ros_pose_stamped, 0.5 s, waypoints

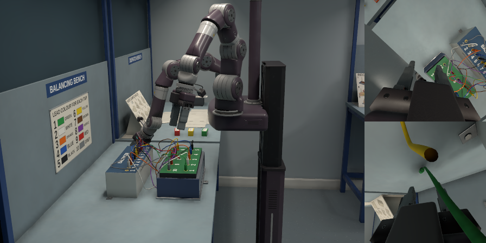R 545 -115 69, 55 -43 -72, 60 80 -1, 50. L 248 445 338, 21 14 -97, 58 -82 1, 50. Base. Camera 72 1824 696, 11 -96 -24, -99 -11 -2
right_pose: {position: {x: 0.5452, y: -0.1153, z: 0.0689}, orientation: {x: 0.291, y: 0.880, z: -0.125, w: 0.354}}
right_gripper: {position: 0.0502}
left_pose: {position: {x: 0.2477, y: 0.4445, z: 0.3384}, orientation: {x: -0.945, y: -0.301, z: -0.124, w: 0.034}}
left_gripper: {position: 0.0502}
base: {forward: 0.0000, left: 0.0000, turn_left: 0.000}

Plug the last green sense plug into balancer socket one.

right_pose: {position: {x: 0.5464, y: -0.1171, z: 0.0553}, orientation: {x: 0.282, y: 0.880, z: -0.122, w: 0.362}}
left_pose: {position: {x: 0.2470, y: 0.4449, z: 0.3383}, orientation: {x: -0.945, y: -0.301, z: -0.124, w: 0.033}}
base: {forward: 0.0001, left: 0.0001, turn_left: 0.000}
